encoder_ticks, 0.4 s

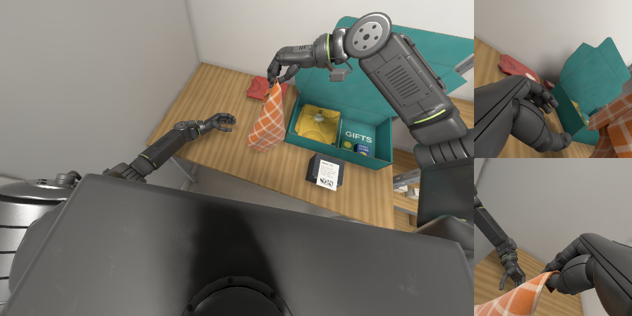R joints 65 39 -56 104 99 -61 -19, 490 -21 1174, -5 33 -94, 25 92 31, 0, tips 11 37 104, 19 41 105, 5 42 106, -10 38 102, -23 40 92. L joints 15 31 -33 71 139 -46 -25, 503 105 934, -14 -99 -8, -99 14 -1, 39, tips 13 -14 104, 18 -65 105, 3 -65 106, -11 -66 102, -23 -68 92. Torso joints 843. Base. Camera 113 11 1490, 40 7 -91, 18 -98 0
2791,2492,1412,3231,3176,1359,1829,0,11,37,104,19,41,105,5,42,106,-10,38,102,-23,40,92,2223,2401,1676,2860,3634,1530,1763,39,13,-14,104,18,-65,105,3,-65,106,-11,-66,102,-23,-68,92,843,0,0,2048

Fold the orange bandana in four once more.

2790,2492,1412,3231,3176,1359,1829,0,16,60,93,15,27,98,4,33,101,-10,38,102,-23,40,92,2130,2358,1728,2957,3628,1676,1739,37,13,-15,104,18,-64,105,3,-64,106,-11,-65,102,-23,-66,92,843,0,0,2048
